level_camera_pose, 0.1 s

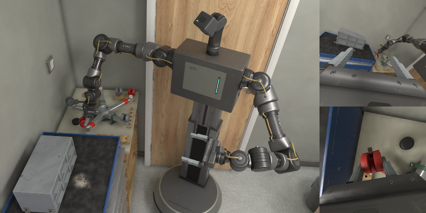R -422 1221 1278, -34 93 -14, -39 0 92, 48. L 162 878 782, -92 7 38, 36 -23 90, 110. Base. Camera 1360, 3 64 76, 100 -4 0
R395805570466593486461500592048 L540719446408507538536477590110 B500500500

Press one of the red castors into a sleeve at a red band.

R394809570466593486461500592039
